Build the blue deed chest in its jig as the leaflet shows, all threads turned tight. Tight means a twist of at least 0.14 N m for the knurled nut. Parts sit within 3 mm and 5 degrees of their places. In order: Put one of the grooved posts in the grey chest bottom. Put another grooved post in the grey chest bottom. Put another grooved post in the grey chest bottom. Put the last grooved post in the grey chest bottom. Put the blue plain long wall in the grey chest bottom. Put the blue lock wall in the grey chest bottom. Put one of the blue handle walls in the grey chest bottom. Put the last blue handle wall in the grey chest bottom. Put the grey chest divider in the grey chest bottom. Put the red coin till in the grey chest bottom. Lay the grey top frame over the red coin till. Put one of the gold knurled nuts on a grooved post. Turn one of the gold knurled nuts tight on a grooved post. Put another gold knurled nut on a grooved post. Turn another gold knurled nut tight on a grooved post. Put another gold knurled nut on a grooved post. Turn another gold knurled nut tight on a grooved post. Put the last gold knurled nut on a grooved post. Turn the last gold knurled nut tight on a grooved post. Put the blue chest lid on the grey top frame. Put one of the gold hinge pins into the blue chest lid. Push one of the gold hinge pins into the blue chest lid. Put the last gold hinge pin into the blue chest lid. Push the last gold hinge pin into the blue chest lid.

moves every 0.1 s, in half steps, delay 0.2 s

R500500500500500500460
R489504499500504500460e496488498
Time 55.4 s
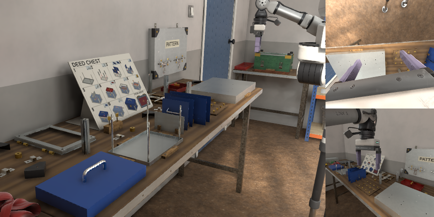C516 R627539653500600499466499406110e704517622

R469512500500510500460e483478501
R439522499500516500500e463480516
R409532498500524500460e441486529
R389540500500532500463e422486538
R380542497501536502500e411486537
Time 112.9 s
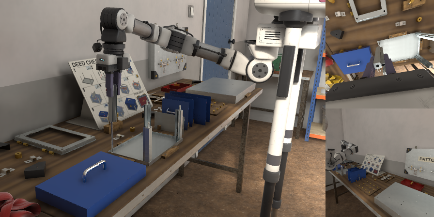C516 R467561487497600498548503588025e515523564

R498522501503500495500
R497550500503500492500e495520491
R497578500e492534499
R500594500502500496500e491546508
R500592500e492544509
R500580500e494538505
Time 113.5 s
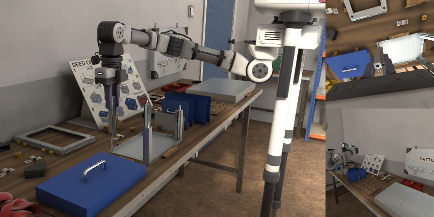C516 R467576487501600499548500588025e513530564

R500558500e497530505
R500538500e498518504
R500518500
hold
R500502500500500500500
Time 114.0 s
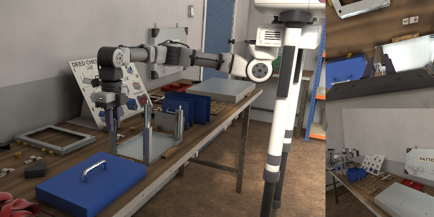C516 R467590487502600500548499588025e512536565

hold
R500500500
hold
hold
hold
R500500500500500500523
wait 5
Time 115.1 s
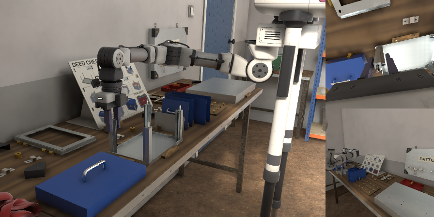C516 R467590487502600500548499588047e512536565

hold
R500484500
R500462500
R500436500
R501420502e506458492
R511418519e510454515
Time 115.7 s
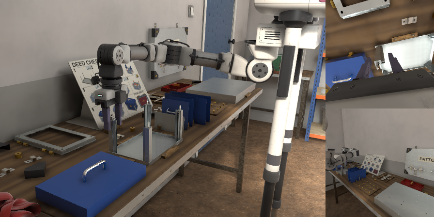C516 R467585487502600500548499588048e513533565

R526426543e512460542
R544448576501500502500e520470585
R558470605e529484617
R567488619e539492629
R570502622e549500629
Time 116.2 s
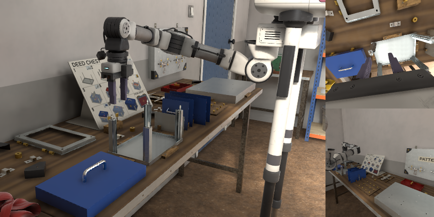C516 R474566499500600500548499588048e517524581

R571510621e558506624
R570514622503500497500e566514617
R570514622e576514611
R570514622e588512606
R570514622502500499500e607490601
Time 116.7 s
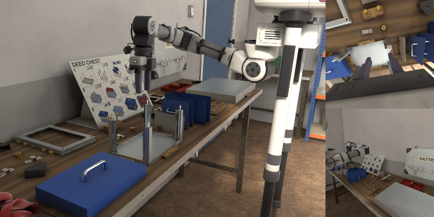C516 R492567532500600502548498588048e534526614

R570516619e618490592
R564514609e609508575
R554512594502500499500e596520560
R541510570e573516540
R527506548
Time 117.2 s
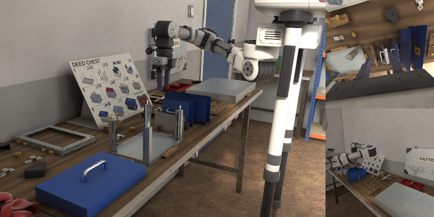C516 R510571563500600502548498588048e563527637

R514502525
hold
hold
R513508515502500499478e524488506
R526518533e553478513
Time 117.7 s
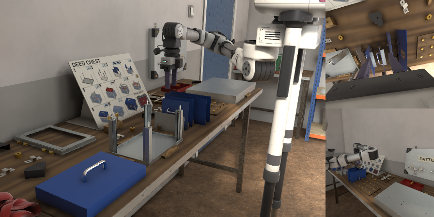C516 R515572572501600503548497588048e570529641

R533526542e564492516
R532532538502500499500
R519540523
R506546508
R500544500
